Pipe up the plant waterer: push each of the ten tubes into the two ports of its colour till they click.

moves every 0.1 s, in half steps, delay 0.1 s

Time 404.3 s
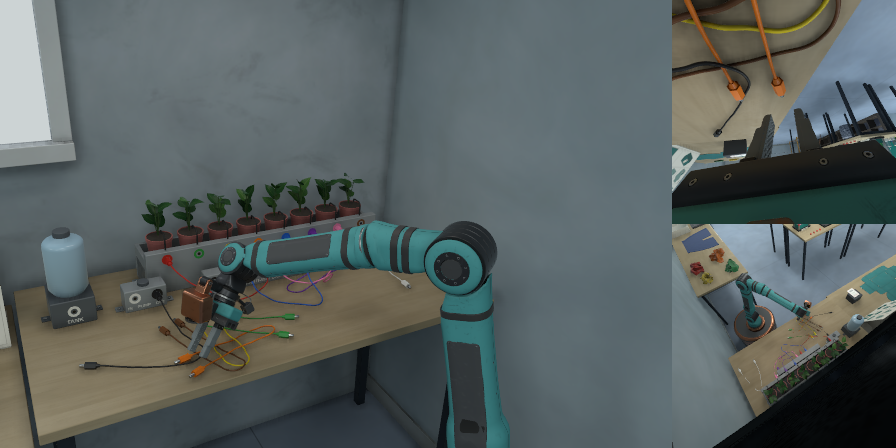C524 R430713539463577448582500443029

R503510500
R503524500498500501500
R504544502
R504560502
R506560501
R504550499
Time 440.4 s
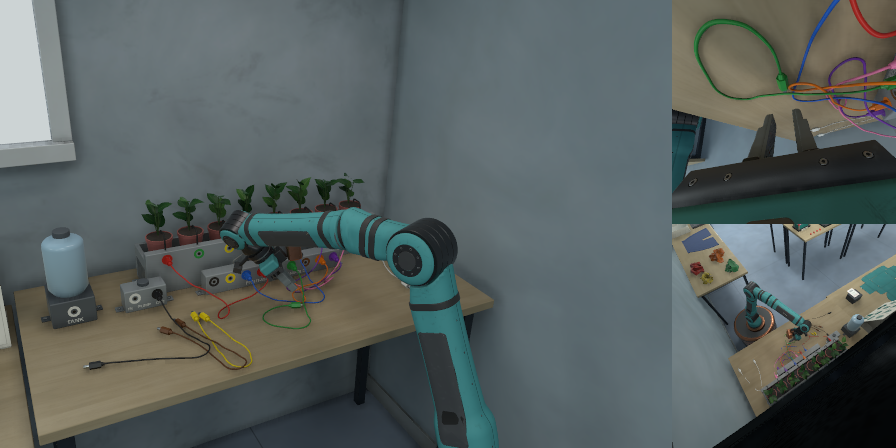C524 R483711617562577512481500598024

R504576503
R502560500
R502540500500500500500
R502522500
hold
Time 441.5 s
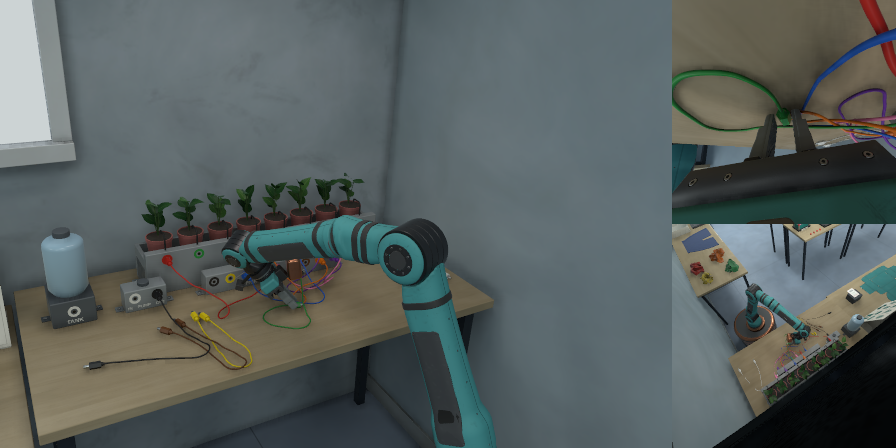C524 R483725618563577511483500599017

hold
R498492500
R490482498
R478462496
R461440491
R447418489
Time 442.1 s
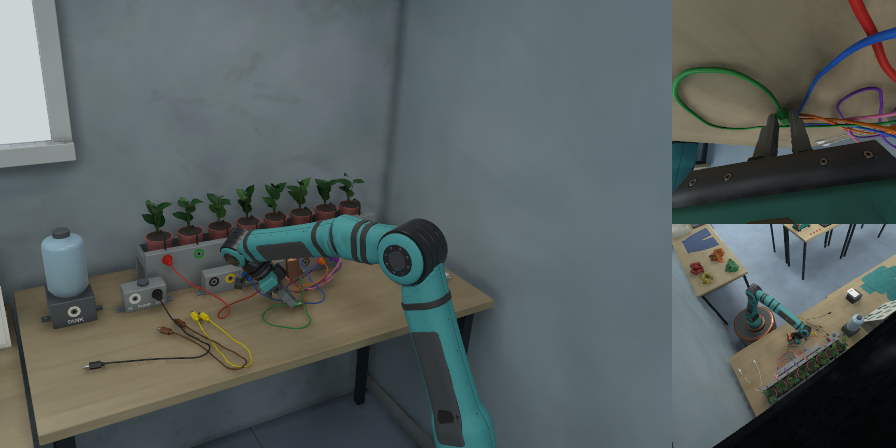C524 R482723618563577511483500599016

R435400487
R431394486
R431396488
R441410490
R457430491
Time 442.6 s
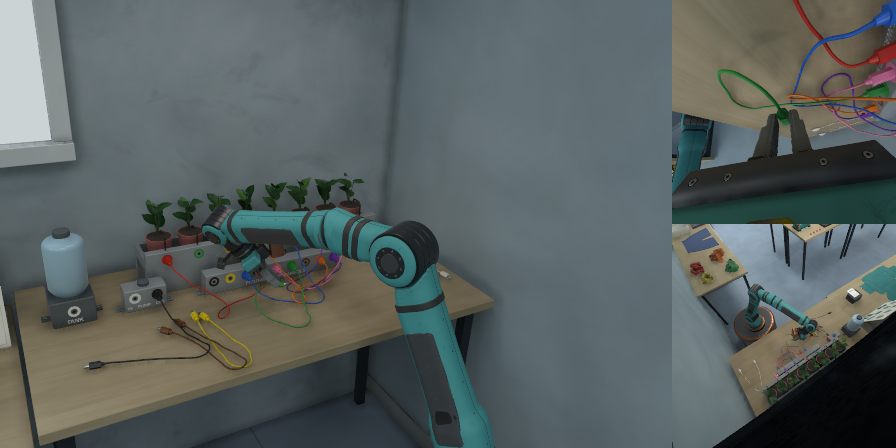C524 R470705616563577511483500599016

R475454494
R489474496
hold
hold
R502498500
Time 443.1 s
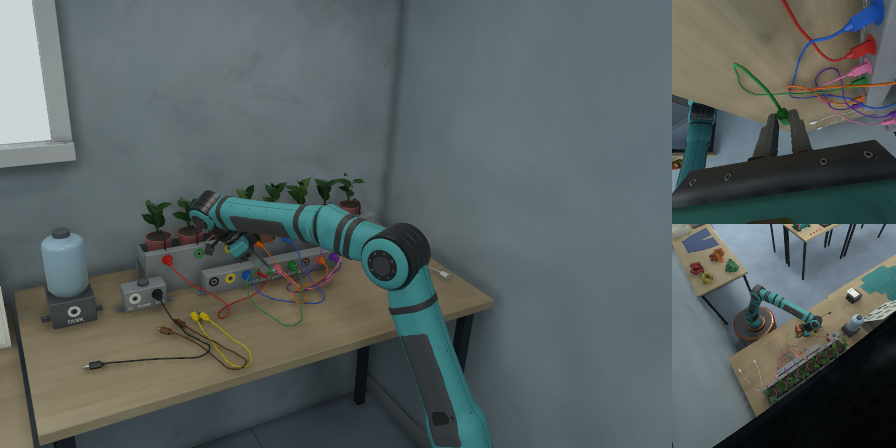C524 R463696614563577511483500599016

hold
R502498500500498500500
R495496503500490500500
R486496508500476500500
R469496515500450502500
R451496520500424502500
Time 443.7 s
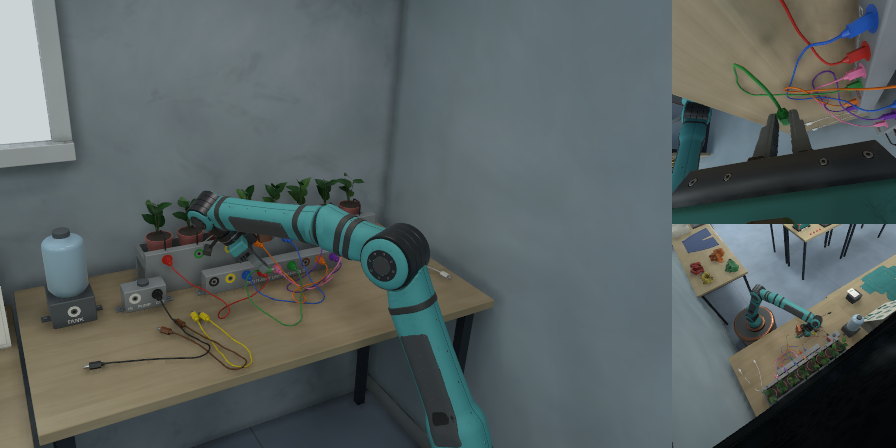C524 R462696615562577515477500597016

R433494525499400502500
R421494527502386501500
R414494527502380501500
R408492526502376501500
R405494524501376501500
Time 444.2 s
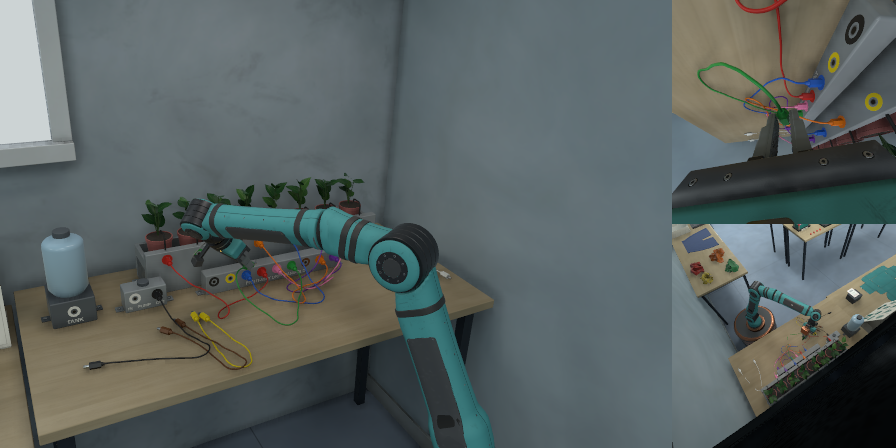C524 R448696620539577550421501561016

R404494521501374502500
R402494520502374504500
R400496522501376504500
R400508537500390504500
R404516554502410504500
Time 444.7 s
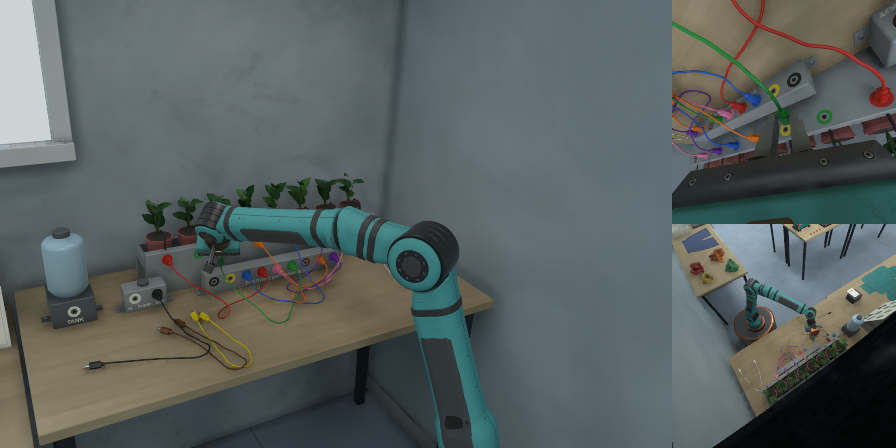C524 R429695625489578562402501482016

R426522559501440502500
R451520553
R477512533
hold
hold
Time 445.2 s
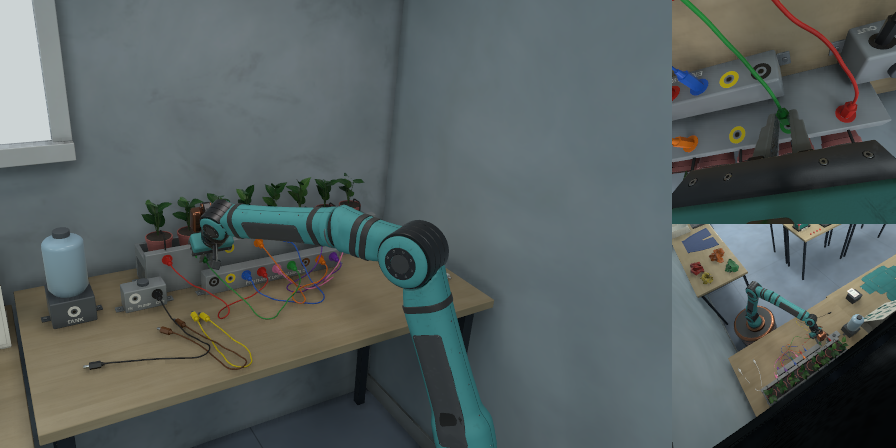C524 R416699634469577555413500450016

R502498501
R502498501
hold
R500498504
R497498510
R492500514
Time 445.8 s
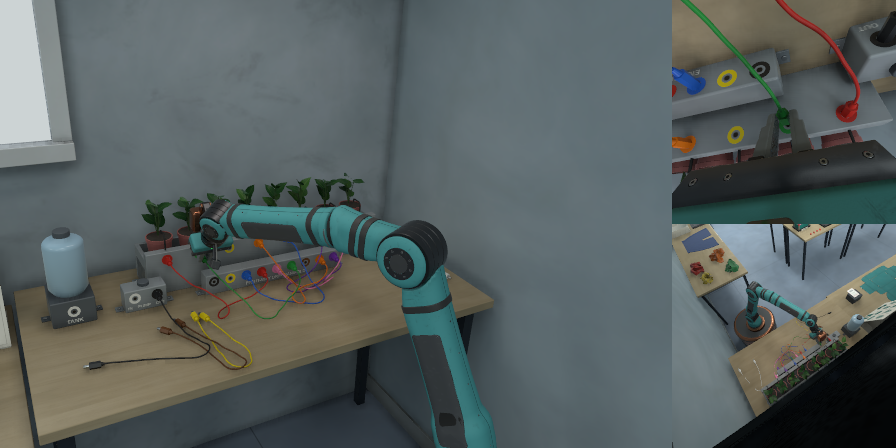C524 R416700635468577555413500450016

R491500516
R491498520
R490496526502500504500
R488498530504500505500
R487500534506500506500
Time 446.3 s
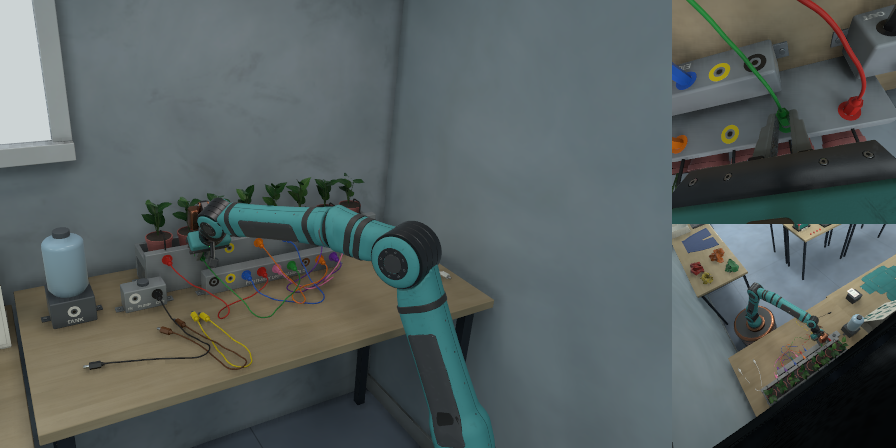C524 R414700638468577555413500450016

R489500531509500505500
R488500530
R495500516505500503500
R498498503500500500500
R501498498497500501500
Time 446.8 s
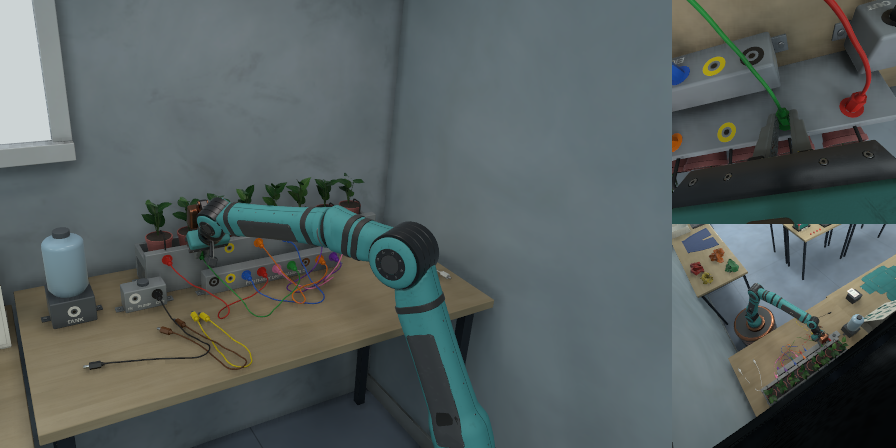C524 R413700640468576556413500450016

R501498498
hold
hold
hold
R503496499
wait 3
R504496498500500500513
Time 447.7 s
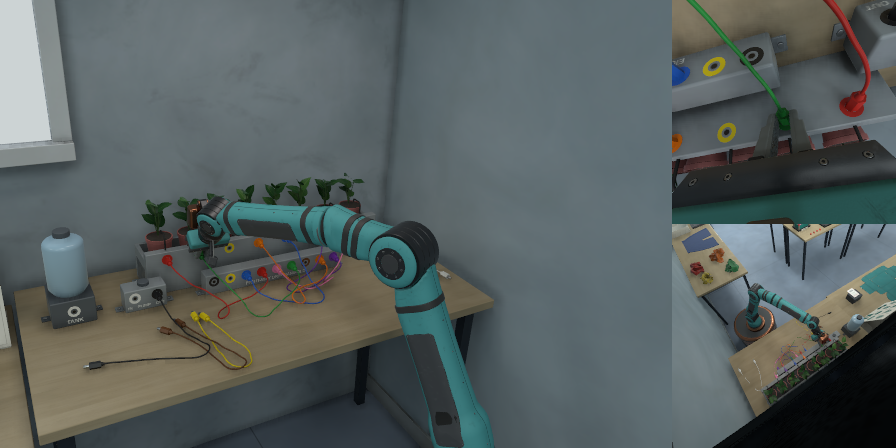C524 R413700640468577555413500450016

hold
hold
hold
R504494498
R507484492
R511472476500498500500
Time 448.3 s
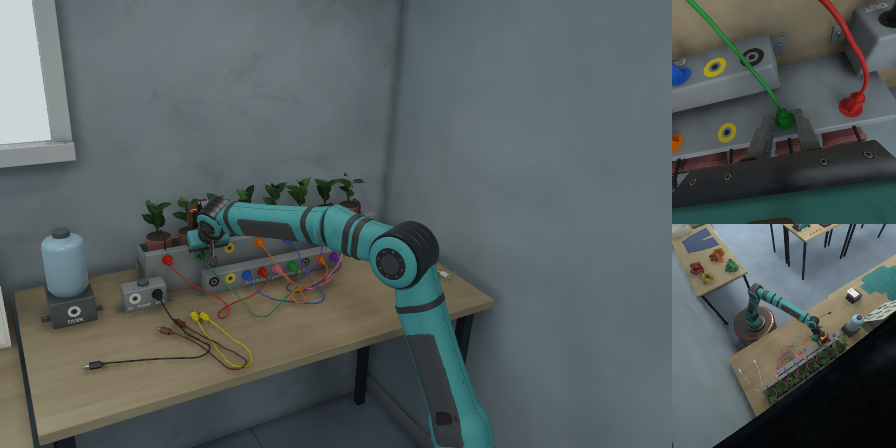C524 R413700639468577555413500450029

R517454450500494500500
R517452418500484500500
R507468386500468500500
R494496365500456500500
R482522355500452500500
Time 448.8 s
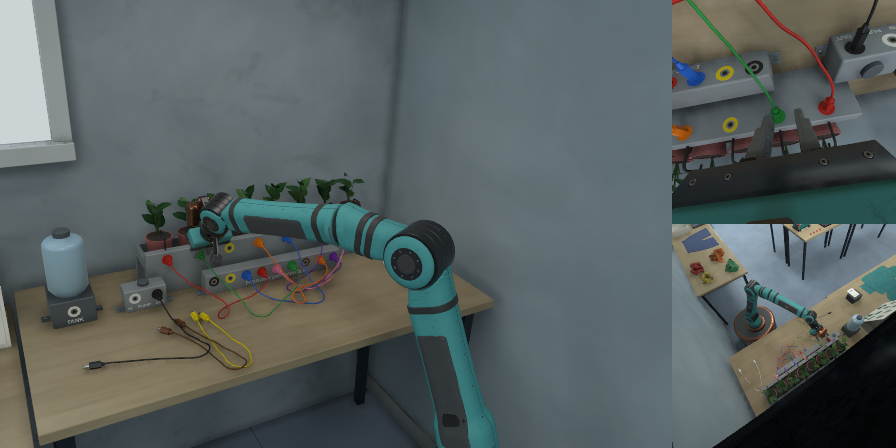C524 R415693626463577552419500442029

R475538352500456500500
R474544351500466500500
R477552361500474500500
R481568382499482501500
R487576414498488501500
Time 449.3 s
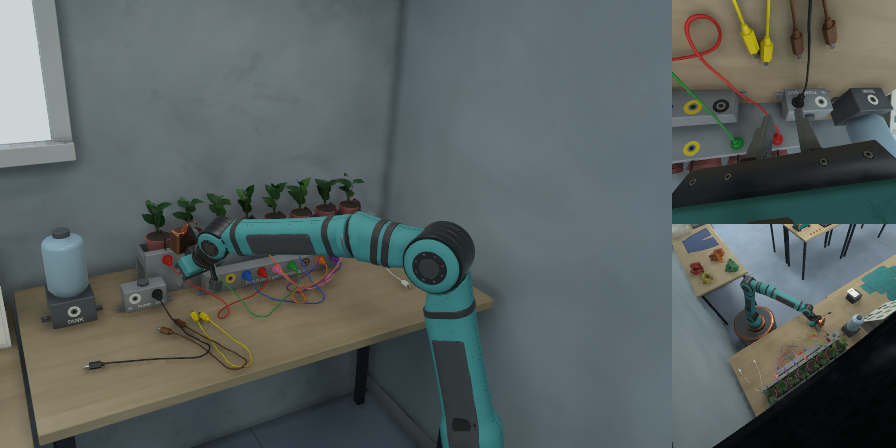C524 R410701598451577542436501423029

R494572448
R499554476
R501530492
hold
hold
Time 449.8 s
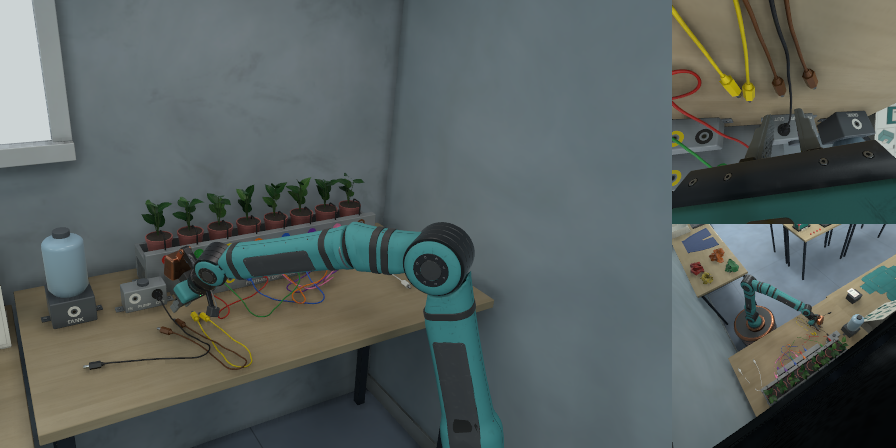C524 R408712589449577539439500421029

hold
hold
hold
hold
R503494500
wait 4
R502508499
R503522498
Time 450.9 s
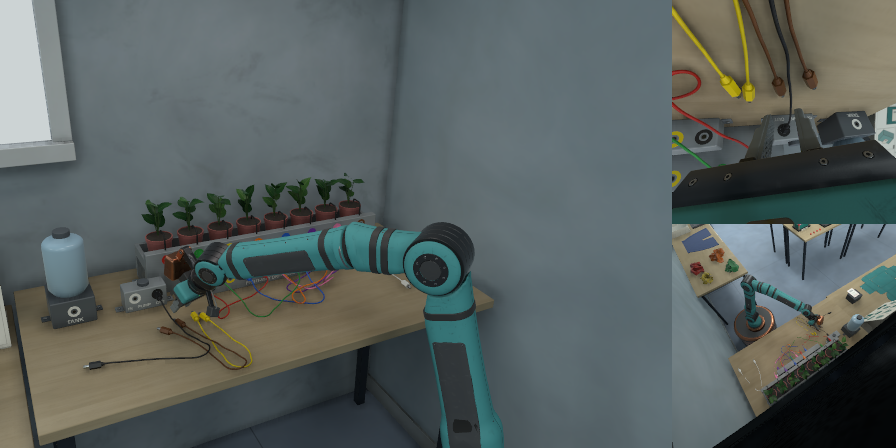C524 R408713589449577539439500421029

R503544498
R503558498
R503558498
R503546500
R503526500
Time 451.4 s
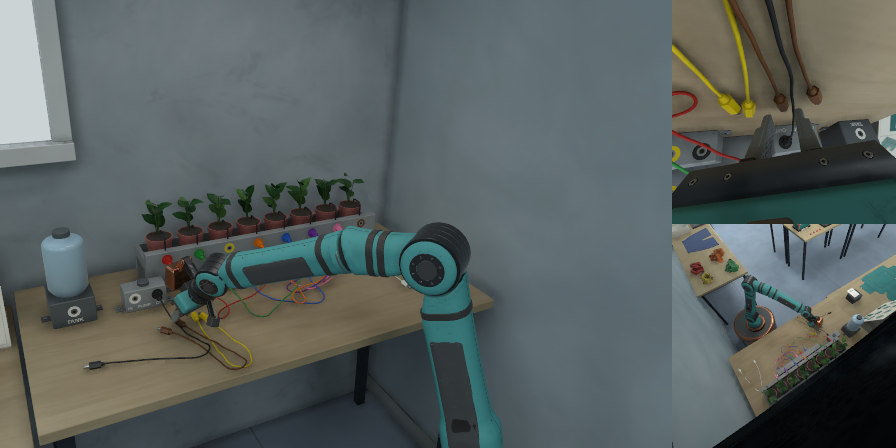C524 R408721589449577539439500421029

R503512500
hold
hold
hold
R503498498500500500471
hold
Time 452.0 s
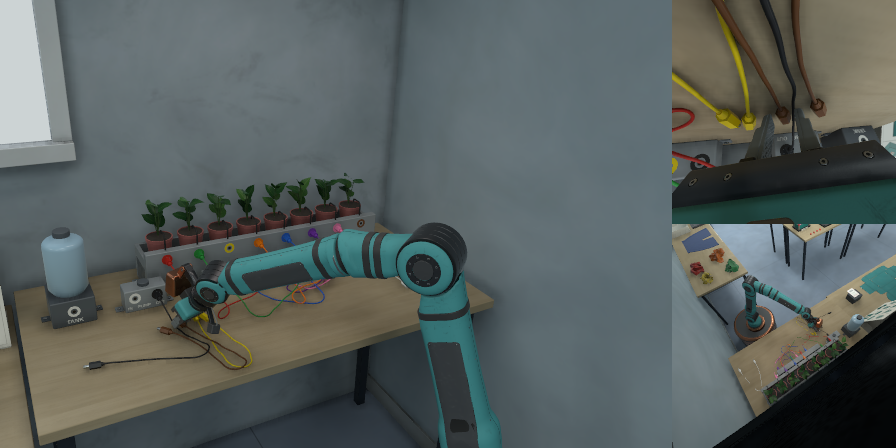C524 R408725589449577539439500421029

hold
R503496500
R506490498
R514478492
R528450481
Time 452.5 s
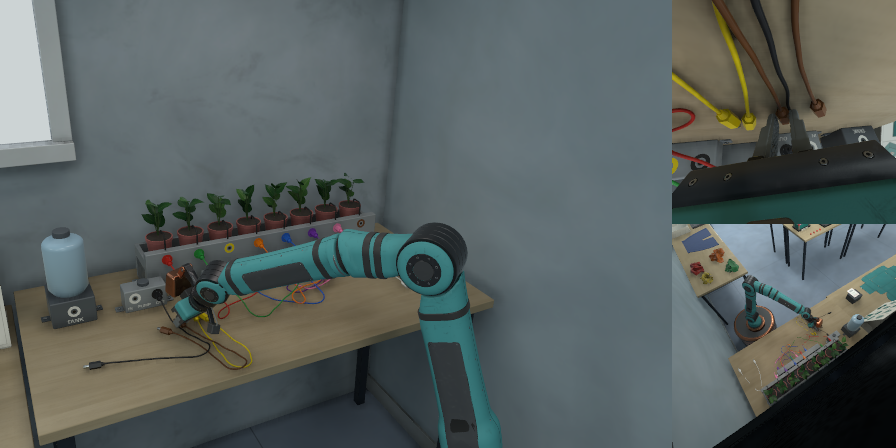C524 R409724589449577539439500421016

R547418466
R560384454501500502500
R567358449501502502500
R561340451502506503500
R544328459504510505500
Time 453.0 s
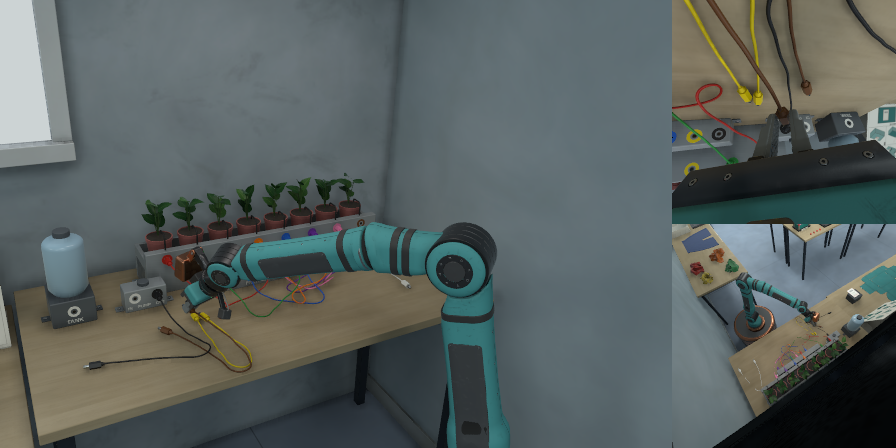C524 R418706581449576540439500421016

R524320469506516508500
R504316479509520511500
R493314488510524512500
R489310494512524513500
R493308493512522513500
